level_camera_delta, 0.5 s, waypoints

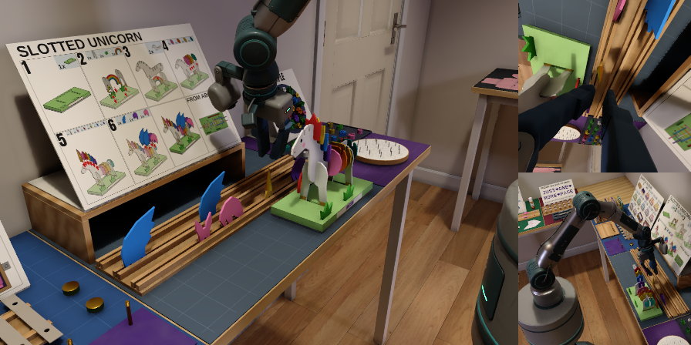R 16 341 866, 9 94 34, -81 -13 57, 17. Base. Camera 471, 0 41 91, 100 0 0

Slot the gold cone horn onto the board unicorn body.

R504575498501504500500 B500500500
